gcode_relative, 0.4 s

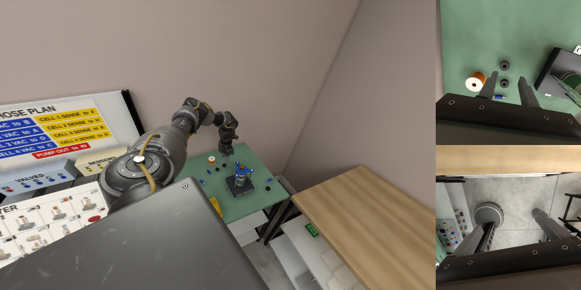R 421 -471 1320, 0 0 -100, 0 -100 0, 110. L 506 592 949, 0 0 -100, -13 -99 0, 42. Head 56 41. Camera 97 71 1634, 42 63 -65, 83 -56 0

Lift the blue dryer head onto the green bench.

T2 G91 G1 X-3.2 Y-59.4 Z78.0 A0.3 B0.1 C11.7 S42.2
